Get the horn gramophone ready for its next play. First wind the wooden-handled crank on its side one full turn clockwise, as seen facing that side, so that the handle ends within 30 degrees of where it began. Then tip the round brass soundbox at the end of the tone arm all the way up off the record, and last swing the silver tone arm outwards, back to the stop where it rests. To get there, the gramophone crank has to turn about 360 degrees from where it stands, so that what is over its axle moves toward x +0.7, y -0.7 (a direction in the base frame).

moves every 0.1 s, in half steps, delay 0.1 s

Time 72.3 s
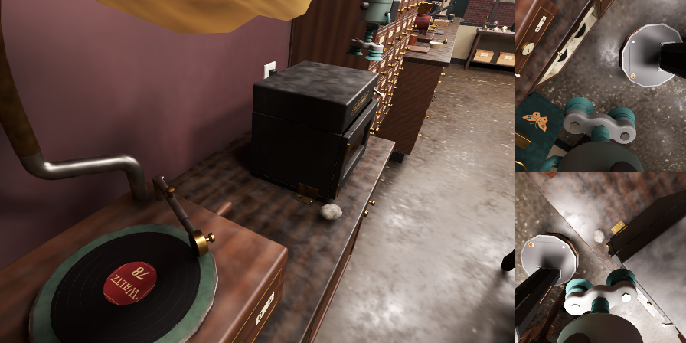C534 R549534397498600500446499584040e600446349 L562539290499600502599502489040e611458237

hold
R486508486498504507500
R464520463497510514500
R448532445495514521500
R441540437493516526500
R438544434494516528500
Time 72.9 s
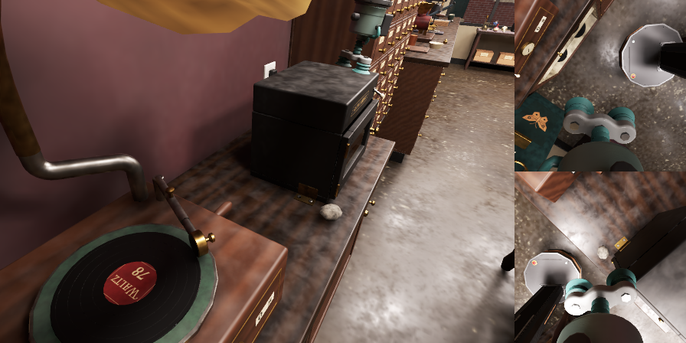C534 R537542385480598497457494590040e598447347 L561539290499600502599502490040e611458237

R438548436495516530500e477518475
R441552437493518531500e469524471
R441554437493518531500
R441556437493516531500
R443558441494516528500
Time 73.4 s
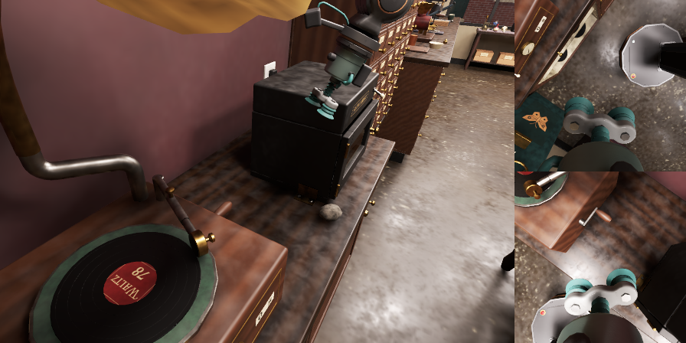C534 R522556369456590496472491596040e590454340 L561539290499600502599502490040e611458237

R443560443494518528500e462538479
R445566442493518531500e463520549
R452562448494516528500e463514620
R457550457494514524500e459528636
R470530473496510517500e467532597
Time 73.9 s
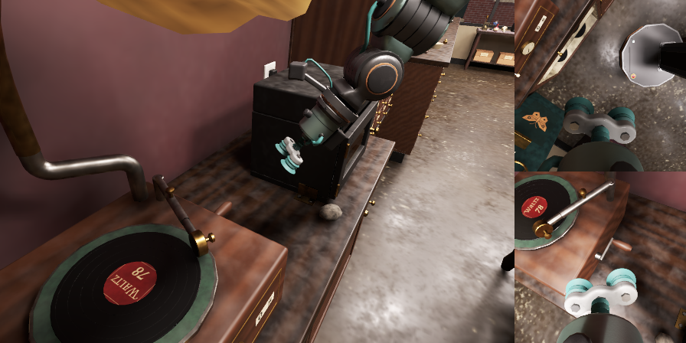C534 R508572355435576499489492599040e579462357 L561539290499600503599502490040e611459237

R489510487499504509500e486518542
hold
hold
R502498499
hold
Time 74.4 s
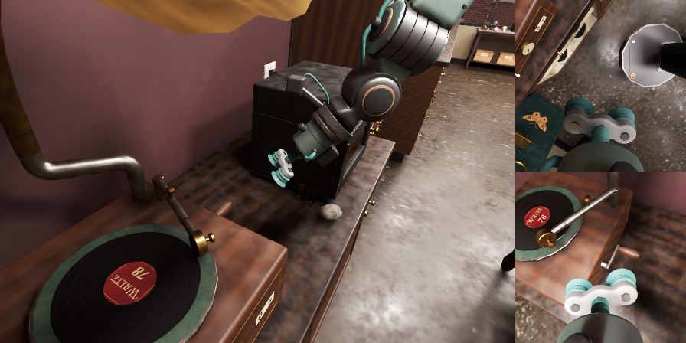C534 R507573353432574500491492599040e577464362 L562539290499600503599502490040e611459237

hold
R500502504
hold
R500500500
hold
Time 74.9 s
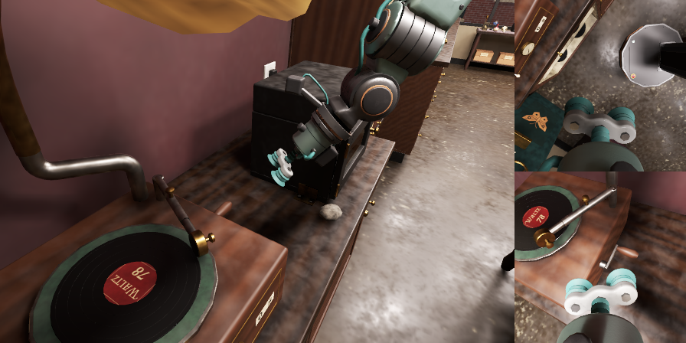C534 R507574354432574500491492599040e577465363 L561539290499600502599502490040e611459237

hold
R485518521498504501500e484522536
R468538540496508501500e471548574
R456552554496510501500e467568592
R452558559494512502500e470576587
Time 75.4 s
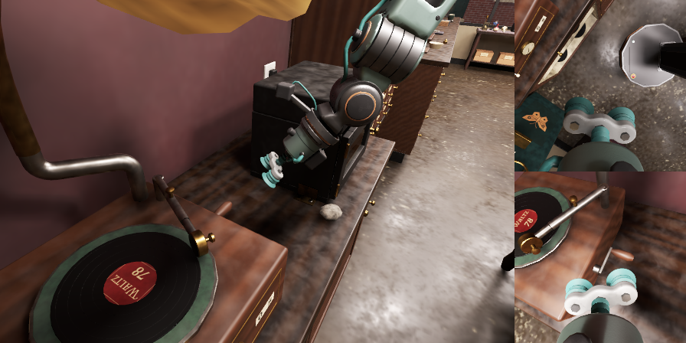C534 R501581361432573502496494600040e572474376 L562539290499600503599502490040e611459237

R452560559495512504500e475580574
R455558554495512504500e480582564
R453558551495512504500e481580550
R452558549495512504500e482578535
R456556541497510503500e484576525
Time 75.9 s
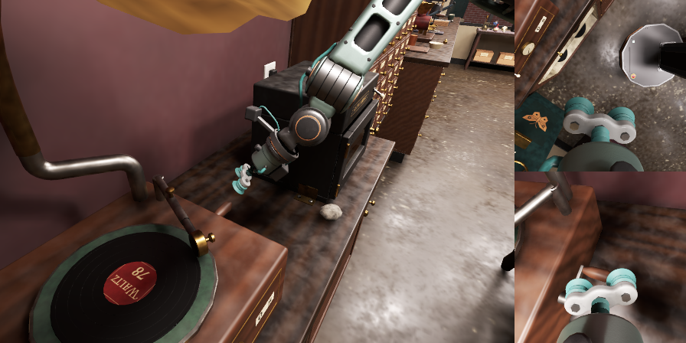C534 R487597376431572507508499600040e566496391 L562539290499600503599502490040e611458237

R463552532497508503500
R468552523
R472558515e486570503
R480564510501500502500
R493570505
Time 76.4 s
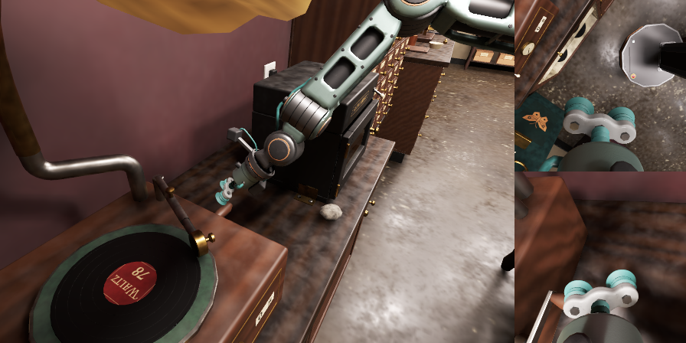C534 R479613383430571509512500599040e562514393 L562539290499600503599502490040e611459237

R507572495
R518568486e493552494
R532560477499500498500e501544504
R543552472
R550538468
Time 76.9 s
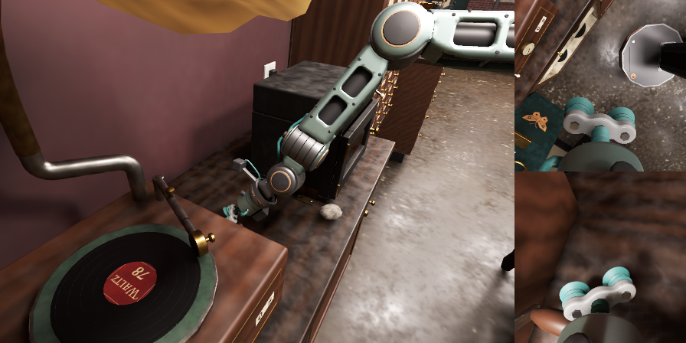C534 R484630379431571508513501599040e561527392 L561539290499600502599502490040e611458237

R557526465501498497500
R562514461500498496500
R564504460500500496500
R559484460e506484521
R556468461499500498500e512482532
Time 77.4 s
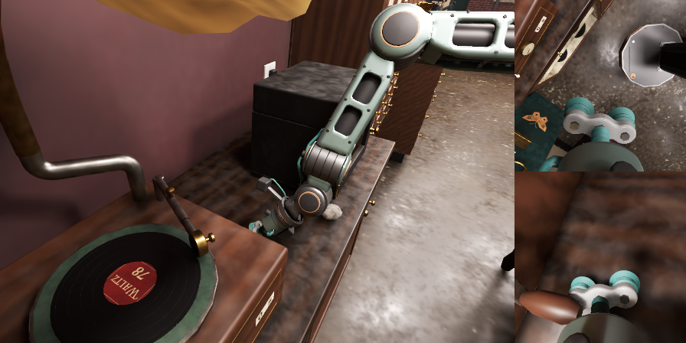C534 R502632369433574509513500599040e562525394 L561539290499600502599501489040e611459237

R549454466499498498500
R539442474499498498500
R527434481
R516428487
R504424494
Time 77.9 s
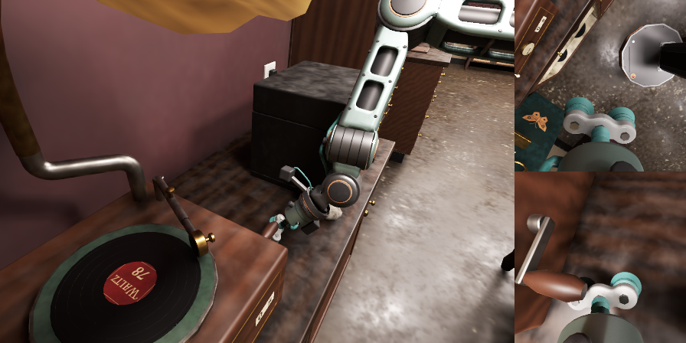C534 R509618364434574508512500599040e566515401 L561539290499600502599501490040e611458237

R491424504
R475430514
R463438521501500502500
R453448527
R444460533501500504500
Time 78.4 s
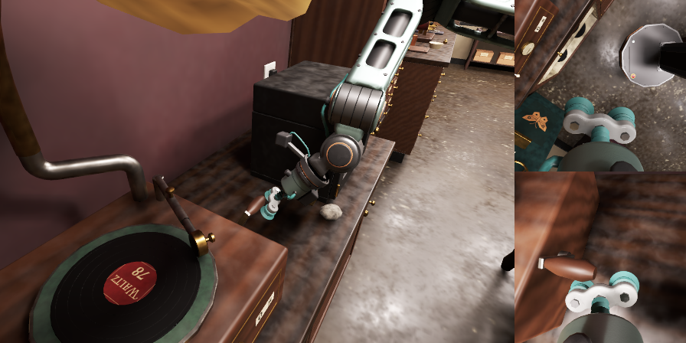C534 R503602368433574508512500599040e571506406 L561539290499600502599502490040e611458237

R441476536500500504500
R440490538500502504500
R440510538
R439524537501500504500
R448540533
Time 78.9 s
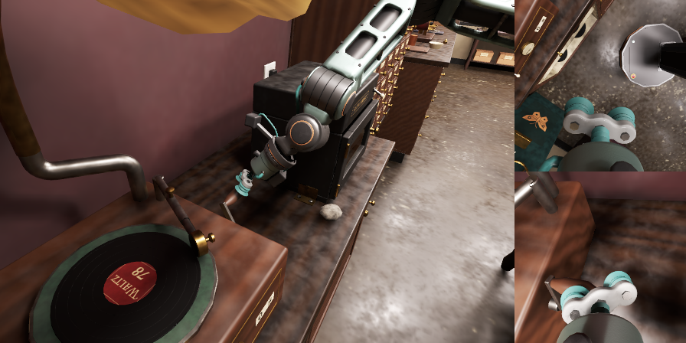C534 R486601378431572508512500599040e569508404 L562539290499600502599502489040e611458237

R457548528
R471544520499500503500
R483534511
R494520507
hold
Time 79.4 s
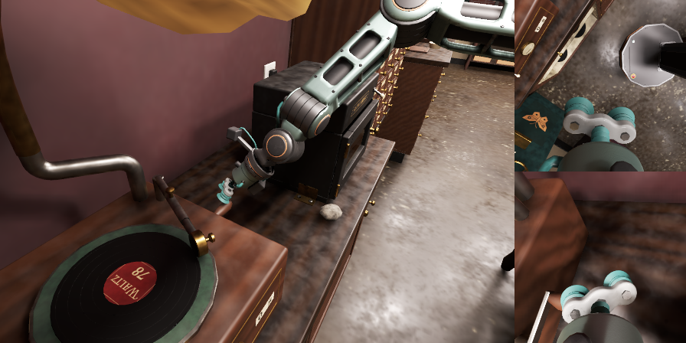C534 R479610382430571508512501599040e566517401 L561539290499600502599502489040e611458237

hold
hold
R506480493
R512460482502500499500
R521442462506494498500
R527430442510490498500
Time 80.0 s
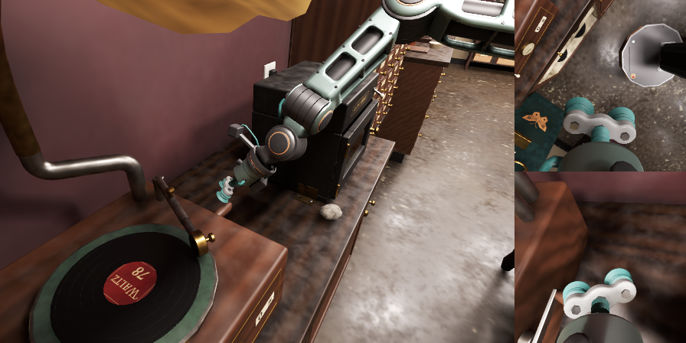C534 R481605380430571508511499599040e567511402 L561539290499600502599501489040e611458237

R524436424512488497500
R519450411512486497500e486456454
R511464401512486497500e480462437
R508472400510486498500
R520480413507490497500
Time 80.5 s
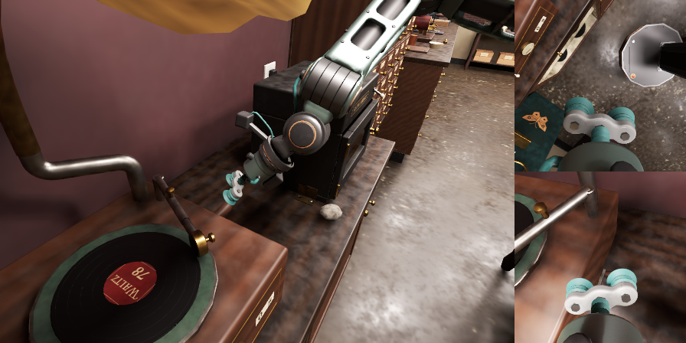C534 R486591357430571507499489599040e564500390 L561539290499600502599502490040e611458237

R534488427507492497500
R540492433506492498500
R534494433504494499500
R499502432503496501500
R468512435
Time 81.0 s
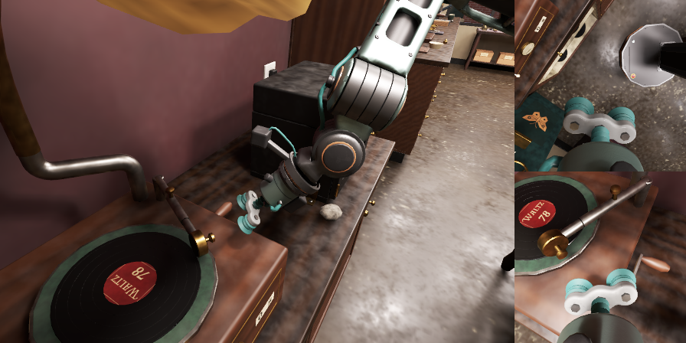C534 R494588337431572506491484598040e561497376 L562539290499600502599502489040e611458237

R471510460
hold
R501498502
hold
hold
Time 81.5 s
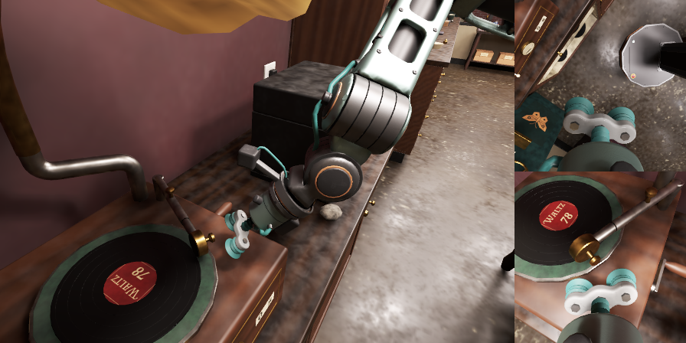C534 R490589330431572506491484598040e559499371 L561539290499600502599502490040e611458237

hold
R499502496
R500500496
R501498497
hold
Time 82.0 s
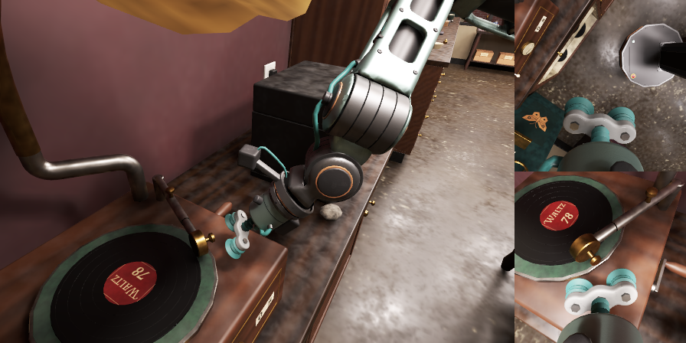C534 R490589329431572505491484598040e559499371 L561539290499600502599502490040e611458237

hold
R499500498
R497502499
R488518496501500502500
R477532496
